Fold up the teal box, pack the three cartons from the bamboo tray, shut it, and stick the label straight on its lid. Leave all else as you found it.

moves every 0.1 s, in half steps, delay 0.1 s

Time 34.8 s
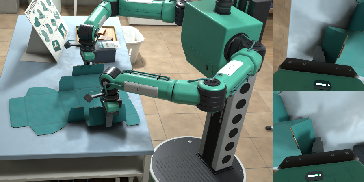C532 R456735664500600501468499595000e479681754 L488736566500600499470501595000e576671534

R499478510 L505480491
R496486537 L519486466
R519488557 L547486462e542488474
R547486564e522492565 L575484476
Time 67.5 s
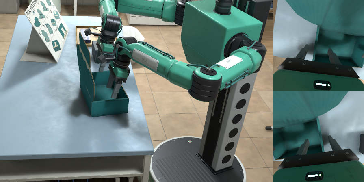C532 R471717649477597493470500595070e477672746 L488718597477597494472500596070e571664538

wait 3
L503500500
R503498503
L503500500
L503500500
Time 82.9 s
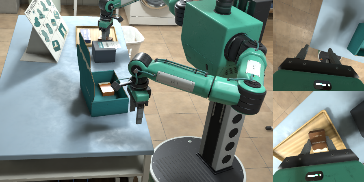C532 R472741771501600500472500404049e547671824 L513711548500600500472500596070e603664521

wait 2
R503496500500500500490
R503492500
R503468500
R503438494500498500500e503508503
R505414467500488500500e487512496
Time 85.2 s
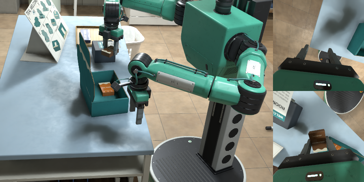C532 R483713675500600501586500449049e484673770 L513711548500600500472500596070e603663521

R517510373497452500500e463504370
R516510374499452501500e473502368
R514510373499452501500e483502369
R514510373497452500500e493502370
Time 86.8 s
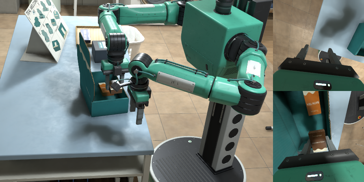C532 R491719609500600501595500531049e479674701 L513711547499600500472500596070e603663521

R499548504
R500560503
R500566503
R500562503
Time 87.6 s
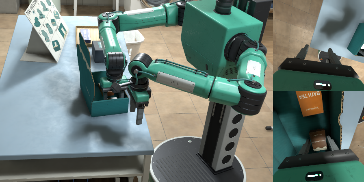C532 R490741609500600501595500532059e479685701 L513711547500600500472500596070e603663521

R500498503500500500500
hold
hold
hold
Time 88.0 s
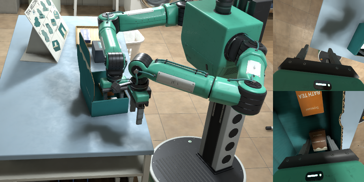C532 R490741609500600500595500532058e479685702 L513711547499600500472500596070e603663521

hold
R502468504
R500432506
R498398509
R496386523
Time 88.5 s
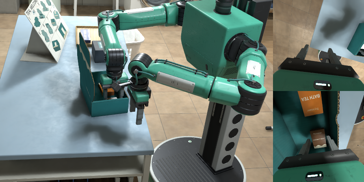C532 R490734609500600500595500532058e479682702 L513711547500600500472500596070e603663521

R484400560500502500500
R471432598
R466464622500504500500
R465488629500504500503
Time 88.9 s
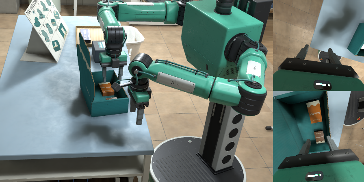C532 R487714621500600500595500531058e476672713 L513711547499600500472500596070e603663521

R463498631501504499500
R465500632501504499500
R465502632501504499500
R463502634501504499500
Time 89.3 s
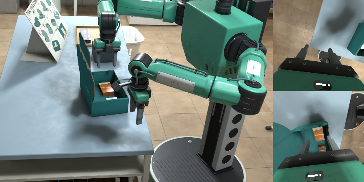C532 R479712648500600500596500528061e476673740 L513711548500600500472500596070e603663521

R463500631500504500500e532502617
R463500631501504501503e542500618
R465498629501504501500e548496608
R465498629501504499500
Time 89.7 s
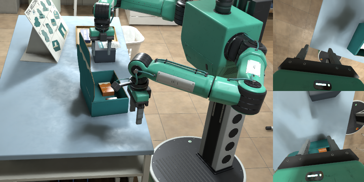C532 R471713676500600500597500525064e483673767 L513711548500600500472500596070e603663521

R465498629501504499500
R465500629501504501500
R465498629501504501500
R464498627500504500500
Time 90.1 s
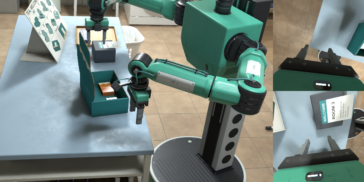C532 R463713704500600500597500522064e497674790 L513711548500600500472500596070e603663521

R464502627500504500500
R466506628501504501500
R466512625501504501500
R466520625501504501500
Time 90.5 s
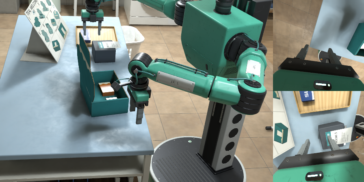C532 R455714732500600500598500520064e511674805 L513711548500600500472500596070e603663521

R466526625501504501500
R467530624501504501500
R468530616503504500500
R473528602501504501500
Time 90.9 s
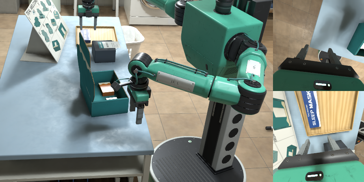C532 R447719759500600500599500517064e523674813 L513711548500600500472500596070e603663521

R479520580
R488512556500502500500
R494506527
R499500507
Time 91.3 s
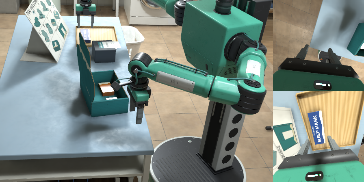C532 R442724777500600500599500515064e527673816 L513711548500600500472500596070e603663521

hold
hold
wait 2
R503496497
R504496496
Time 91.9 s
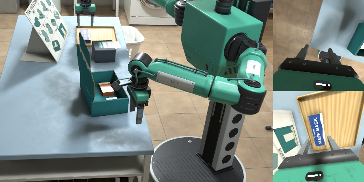C532 R442725778500600500599500514064e527673816 L513711548500600500472500596070e603663521

hold
hold
R503530508501500501500
R504560517
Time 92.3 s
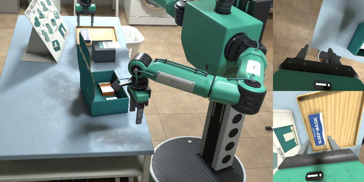C532 R442725778500600500599500514064e527673816 L513711548500600500472500596070e603663521

R504576514
R502570507
R501542501
R503512500
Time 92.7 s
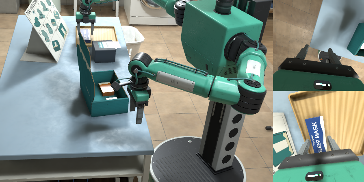C532 R442739780500600501599500514064e528674816 L513711548500600500472500596070e603663521

hold
R504496498500500500483
hold
hold
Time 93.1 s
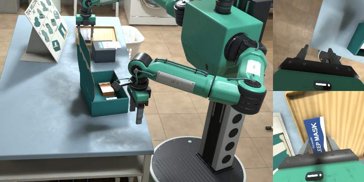C532 R442741780500600501599500514054e528674816 L513711548500600500472500596070e603663521

hold
hold
R503496500499500501490
hold
hold
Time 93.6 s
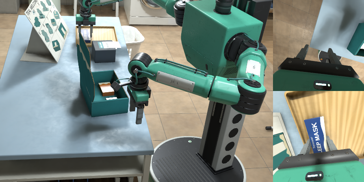C532 R442741780500600500599500514052e528674816 L513711548500600500472500596070e603663521

R501498499
hold
hold
R501468499
R504436493
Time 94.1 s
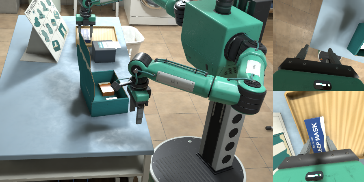C532 R442741780500600500599500514052e528674816 L513711548500600500472500596070e603663521

R509416465
R518416432501498501500
R523434402500496503500
R526454384497496503500
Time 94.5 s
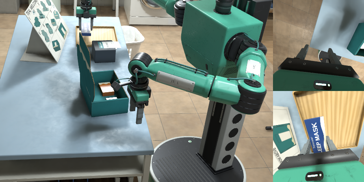C532 R444726773499600500599501515052e527673816 L513711548500600500472500596070e603663521

R527464377497496503500
R529466375e449500467 Le499500501
R529468378499496504500e444498463
R529466375499496504500e440498457
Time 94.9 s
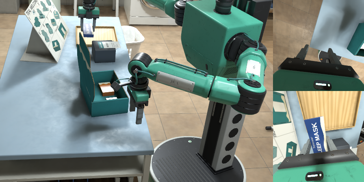C532 R449718748497600500598503517052e519674811 L513711548500600500472500596070e603663521

R530470377497496503500e432498447
R527470377497496503500e432496441
R529472375499496504500e428496430
R530476377499496504500e431494425 Le496502502
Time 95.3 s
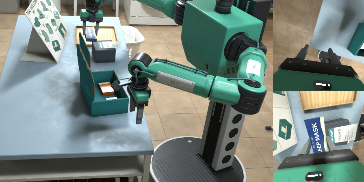C532 R454712725494600499598506520052e506673800 L513711548500600500472500596070e603663521

R530482374497496503500
R529492375497496503500
R529502375499496504500
R530510377499496504500
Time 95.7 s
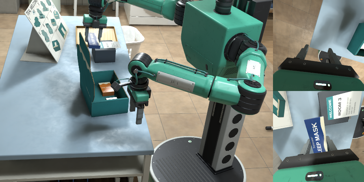C532 R460708694491600498597510523052e491672783 L513711548500600500472500596070e603663521

R529514378497496503500e450500394
R529516378497496503500e457496392
R530516377499496504500e463502386 Le497506500
R529516375499494504500e468510380
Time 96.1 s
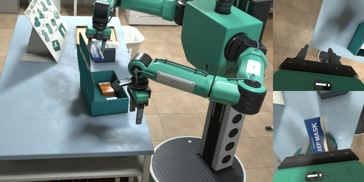C532 R466711667488599497596512526052e481672760 L513711548500600500472500596070e603663521

R527514377497496506500e476508379
R527516380497496506500e486506380
R528514385499496504500e492504386
R524512395497496503500e500502395
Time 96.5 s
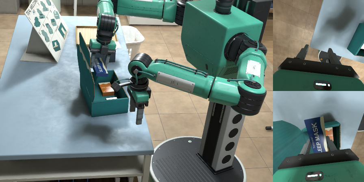C532 R472715640485599496595515529052e475673735 L513711548500600500472500596070e603664521

R518510420
R513506447497498503500
R507502474
hold
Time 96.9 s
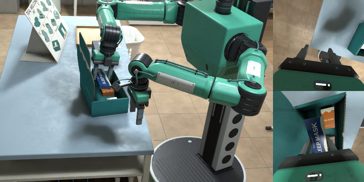C532 R476717622483599495594517530052e476673717 L513711547500600500472500596070e603664521

hold
hold
hold
hold
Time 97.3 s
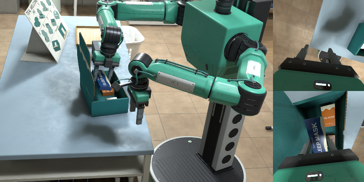C532 R476718621483598495594518531052e476673716 L513711547500600500472500596070e603664521

R500498506
R499498507
hold
hold
hold
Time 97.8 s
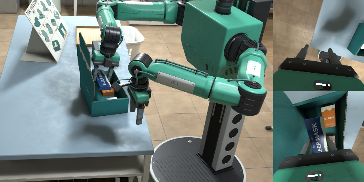C532 R476718621483598495594518531052e476673716 L513711548500600500472500596070e603664521

R494514500
R489532498
R483550495
R480558495
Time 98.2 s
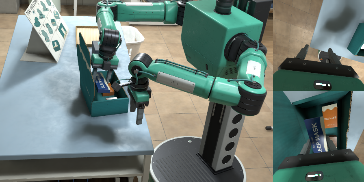C532 R474722621483598495594518531052e476675716 L513711547499600500472500596070e603664521

R486566498
R494566500
R499550501
R500534503500500500510
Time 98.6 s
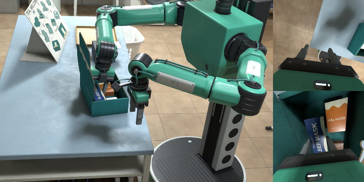C532 R471735620483598495594518531052e476682716 L513711547500600500472500596070e603664521

R500514503500500500508
hold
R503498503
hold
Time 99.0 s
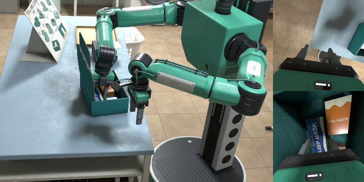C532 R471740620483598495594517531060e476684716 L513711547499600500472500596070e603664521

hold
hold
R503474503 L485480519499498504489
R507446504 L469458537496498510468
R512418508 L452438556494500516500
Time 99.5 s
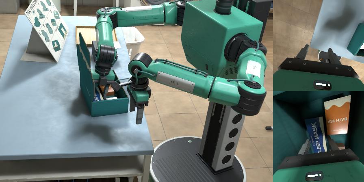C532 R471738620483598495594517531060e476684716 L512710549498600500471500596070e602663521

R516404512 L440426567494500519469e443462527
R517398520 L433420572493500520500
R516400533501496501497 L433418572493500520482
R514404545504478501500 L433418574494498522500
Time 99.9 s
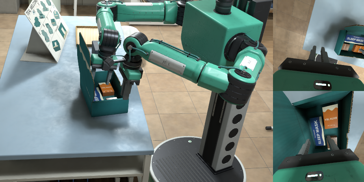C532 R474719622483598495594518531060e476674717 L499695561486599495471501596018e592656526

R514410556507454504494 L435418573493498523500
R515416564512434505500 L433420572493500523500e440458549
R515424573513422506494 L433420574494500522500e442456553
R516454581513416506500 L429428576494500522500e439460559
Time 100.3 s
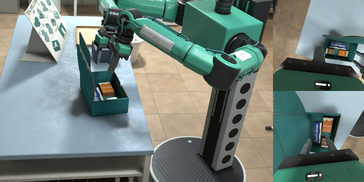C532 R477700633482598495579518558051e476664726 L485678577470595490470501595000e580647535

R516492584516416506494 L428440578494500522500e440468561
R512540567516416506500 L426458579494500522500e441478563
R508578545516418506500 L430478575494500519500e445488561
R507594531516420506500 L444492560495500514500e455496551
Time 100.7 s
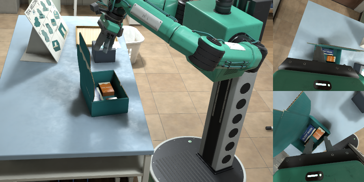C532 R480697649481598493529512595039e477664742 L469665594457589486470500595000e567639548

R507588522513428506500 L461496540498498511500e468500536
R507566517510444507500 L483498519499500507500
R506544511507462504500
R504522504504480501500
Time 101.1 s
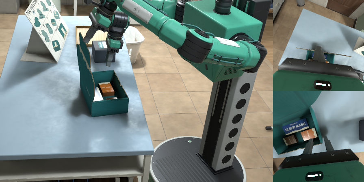C532 R481715655480598493478503597039e477673749 L460664603450585483469500595000e560638557

hold
R503498500
R503498500500500500500
hold
R501502499
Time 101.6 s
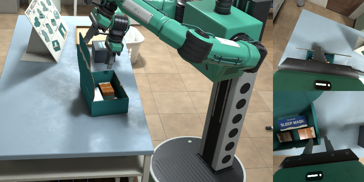C532 R481719656480598493469501595039e478674750 L460665603450585484470500595000e560638556

R497524497 L503498500
R494548495501500501491 L499504501
R493548496 L478532494
R496532496500500500478 L458562487
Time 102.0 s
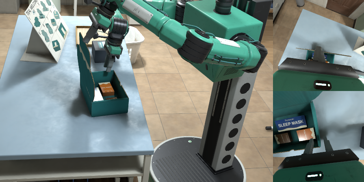C532 R480724655480598494469500595030e478677750 L459665603449585484470500595000e560638557

R499516499 L452576484
L463570488e481538507
R500502500500500500497 L490552493500500503500
L514536502500500506500
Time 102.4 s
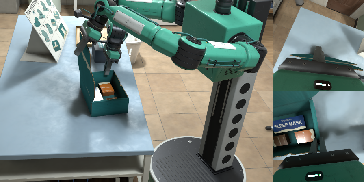C532 R479728655480598493469500595009e478679750 L450679601450585484470500595000e555646558

L523520504498500509500
L520514505496500513500
L509510502494500519500
L497510497491498525500
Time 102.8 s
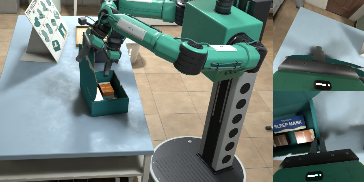C532 R479728655480598493469500595009e478679750 L453685602444581483470500595000e558649554

L491514495491500525500
L490516496493500520500
L496490496496500507500e503494500
L507458501502500491500e502472510
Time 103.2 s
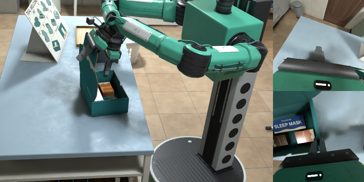C532 R479728655480598493469500595009e478679750 L453684602433571479470500595000e560650551

L526422507506500481500e504452517
L549408514510500471500
L562432518516500452500
L561466519521500438500
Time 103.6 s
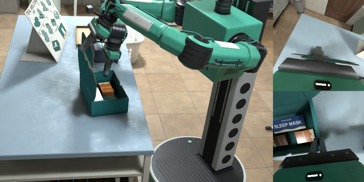C532 R479728654480598493469500595009e478679750 L458671603443580482469500595000e561641554

L536498514518502441500
L516518506514502454500
L506530503507500474500
L507536501
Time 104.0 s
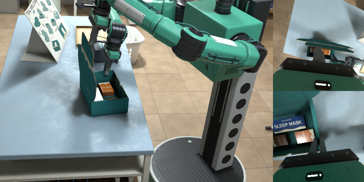C532 R479728654480598493469500595009e478679750 L466669606480598494470500595000e555640562

L506552500e499522489
L500582497
L493608493
L491594495
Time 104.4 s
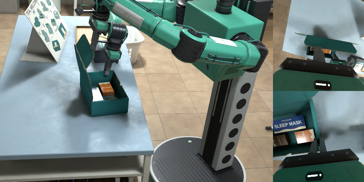C532 R479728654480598493469500595009e478679750 L467676606482598494470500595000e554643561

L497578497
L501568499
L501548499
R504502501500500500517 L500518497
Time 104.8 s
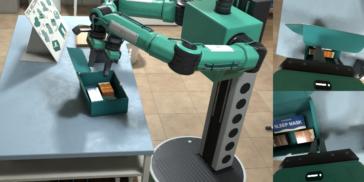C532 R479728654480598493469500595009e478679750 L466694606483598494470500595000e553652559

L501470499e499482507
R504496501 L501428499e501462514
R509460502 L503408500e502456518
R509428508500498500488 L500418494503502500500e500466518
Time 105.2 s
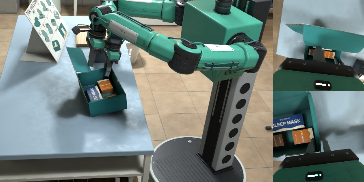C532 R479728655480598493469500595026e478679750 L465689605483598494470500595000e553649559

R473426533498488496500 L475466465507512498500
R431440556497478489486 L452518430511522494500
R406452569494472486500 L446548414514528494500
R403454566492470485500 L457552407514528496500
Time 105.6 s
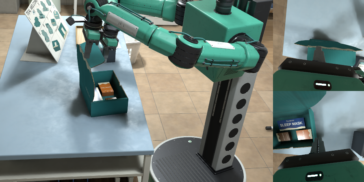C532 R473714661485598491461503592000e480673758 L460681598485599500478496597000e552648562

R402450552491472486500 L493550405514528499500
R401448530491472489500e501486501 L530548406514528499500e527540449
R407454490491474492500 L555546412514526499500e543536434
R422464455491476492500 L561540429513524501500
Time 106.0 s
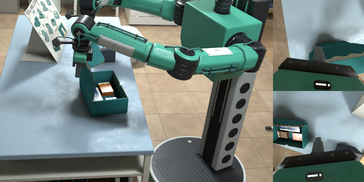C532 R454706672497598483445513583000e483672767 L455691581489599512496487599000e554657556

R443476446493480493500 L552530448510518501500
R462484458496486496500 L539518465506512500500
R483492477 L522506485503508500500
hold
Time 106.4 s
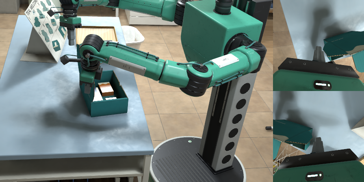C532 R437698664508597477433522571000e479670754 L467699566492597522512479597000e564663544

hold
hold
hold
hold
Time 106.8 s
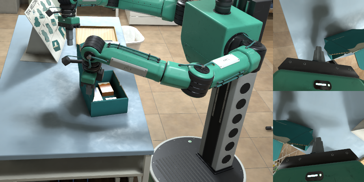C532 R437698663507597477432522570000e478670753 L468699566492597523514478597000e564664544

R504500498
hold
R504498498
hold
